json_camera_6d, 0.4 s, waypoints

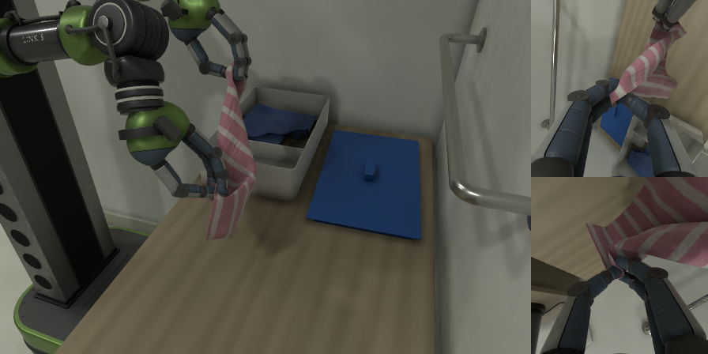R -76 15 575, 59 65 47, 53 -76 39, 0, tips 0 -4 145, 12 3 148, -12 3 148. L -47 -165 628, 59 80 10, -74 49 45, 0, tips 0 0 144, 12 -5 147, -12 -3 146. Base. Camera 574, -1 -81 -58
{"right": {"position": [-0.076, 0.015, 0.575], "rotation": [-0.612, -0.020, 0.790, 0.527, -0.756, 0.389], "gripper": 0.000, "thumb": [0.000, -0.004, 0.145], "index": [0.012, 0.003, 0.148], "middle": [-0.012, 0.003, 0.148]}, "left": {"position": [-0.047, -0.165, 0.628], "rotation": [-0.316, 0.341, -0.886, -0.741, 0.495, 0.454], "gripper": 0.000, "thumb": [0.000, 0.000, 0.144], "index": [0.012, -0.005, 0.147], "middle": [-0.012, -0.003, 0.146]}, "base": [0.000, 0.000, 0.000]}

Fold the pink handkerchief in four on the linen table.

{"right": {"position": [-0.077, 0.028, 0.598], "rotation": [-0.465, -0.169, 0.869, 0.607, -0.776, 0.174], "gripper": 0.000, "thumb": [0.000, 0.029, 0.121], "index": [0.012, -0.027, 0.128], "middle": [-0.012, -0.027, 0.129]}, "left": {"position": [-0.047, -0.165, 0.628], "rotation": [-0.316, 0.341, -0.885, -0.741, 0.494, 0.455], "gripper": 0.000, "thumb": [0.000, -0.030, 0.120], "index": [0.012, 0.023, 0.130], "middle": [-0.012, 0.022, 0.130]}, "base": [0.000, 0.000, 0.000]}
